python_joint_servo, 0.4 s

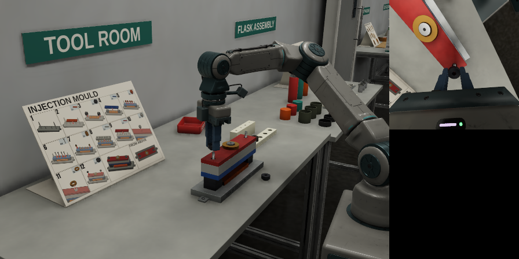R joints 38 54 96 100 -53 89 -171, 503 149 153, 0 1 -100, -82 58 1, 25. Torso joints 429. Base. Camera 48 1138 566, 44 -84 -32, -89 -46 0
arm.servo_j([0.657, 0.936, 1.684, 1.742, -0.919, 1.550, -2.980])
arm.gripper.move(0.025)
torso.move(0.429)
base.move(0.000, 0.000, 0.000)

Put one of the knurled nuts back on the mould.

arm.servo_j([0.652, 0.957, 1.686, 1.757, -0.945, 1.552, -2.960])
arm.gripper.move(0.022)
